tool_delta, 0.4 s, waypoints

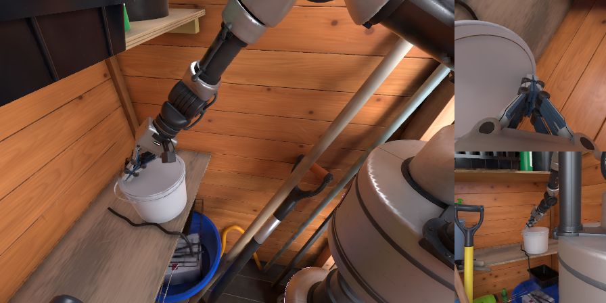R -263 387 380, -68 70 -20, -67 -71 -20, 0. Camera 551, 0 65 76, 100 0 0

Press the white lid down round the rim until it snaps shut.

R515496483501500500500
